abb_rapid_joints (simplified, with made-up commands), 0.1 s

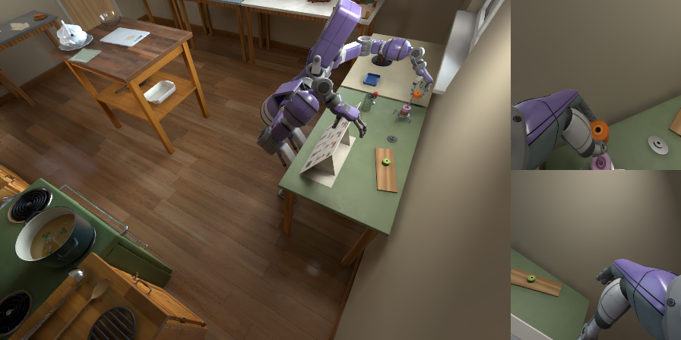R joints 144 87 -63 132 95 -96 45, 359 -307 384, 17 0 -98, 98 0 17, 96, tips 15 -12 123, 21 106 124, 4 106 125, -13 107 122. L joints 108 68 -77 76 109 -56 5, 591 358 177, -4 -44 -90, -100 8 0, 20, tips 15 -20 125, 15 -68 126, 7 -44 66, -10 -41 59. Torso joints 427. Base. Camera 449 -1091 1119, -36 46 -81, 85 51 -8
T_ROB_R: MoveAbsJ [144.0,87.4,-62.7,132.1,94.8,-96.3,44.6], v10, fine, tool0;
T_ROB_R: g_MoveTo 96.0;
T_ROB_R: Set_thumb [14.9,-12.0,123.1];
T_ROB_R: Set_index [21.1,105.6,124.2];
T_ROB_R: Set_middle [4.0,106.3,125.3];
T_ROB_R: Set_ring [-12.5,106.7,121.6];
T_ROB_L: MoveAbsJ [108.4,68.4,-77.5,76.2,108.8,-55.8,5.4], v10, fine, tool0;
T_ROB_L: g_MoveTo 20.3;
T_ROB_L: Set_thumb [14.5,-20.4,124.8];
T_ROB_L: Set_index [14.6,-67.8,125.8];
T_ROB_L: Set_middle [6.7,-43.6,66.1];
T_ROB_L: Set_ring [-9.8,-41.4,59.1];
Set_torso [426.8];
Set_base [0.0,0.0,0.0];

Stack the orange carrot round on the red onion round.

T_ROB_R: MoveAbsJ [144.1,87.3,-62.6,132.1,94.9,-96.4,44.6], v10, fine, tool0;
T_ROB_L: MoveAbsJ [110.2,68.8,-79.4,69.0,113.6,-58.0,-2.2], v300, fine, tool0;
T_ROB_L: g_MoveTo 5.2;
T_ROB_L: Set_thumb [15.9,-30.0,122.8];
T_ROB_L: Set_index [15.7,-59.1,124.0];
T_ROB_L: Set_middle [6.6,-43.6,66.9];
T_ROB_L: Set_ring [-9.8,-40.9,59.3];
Set_base [-0.1,-0.2,0.0];
